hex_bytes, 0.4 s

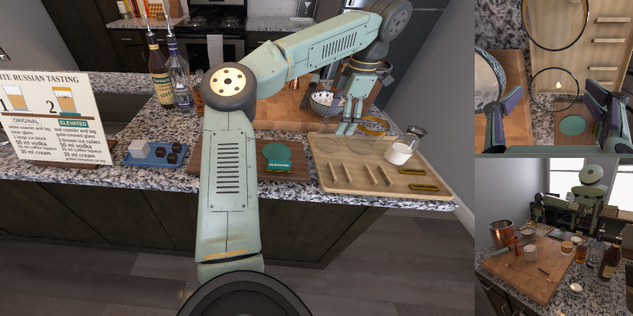R 298 320 480, 0 100 0, -9 0 -100, 104. Base. Head 5 45. Camera 427, 0 71 71, 100 0 0

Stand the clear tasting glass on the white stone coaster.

8048008B380080080022F800800800800800
